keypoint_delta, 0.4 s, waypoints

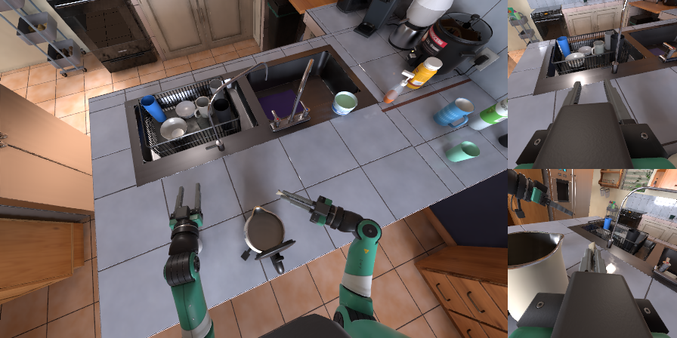R 103 555 121, -88 19 45, 44 -5 89, 6. L -214 552 144, -20 42 89, 98 0 22, 44. Base. Camera 753, 0 93 36, 100 0 0

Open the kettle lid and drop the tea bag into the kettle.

R477457490489520414472520428 B500500500
